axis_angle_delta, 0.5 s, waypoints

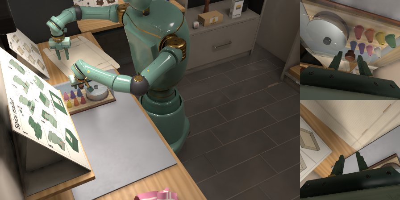R 521 -262 141, 0 0 -100, -87 50 0, 36. L 536 3 119, -8 -52 -85, 99 -14 -1, 46. Base. Camera 905 1192 1084, -42 -61 -67, -82 57 0

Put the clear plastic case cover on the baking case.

right position: 0.0 0.0 0.0
left position: -0.5 0.9 4.1
base: 0.0 0.0 0.0
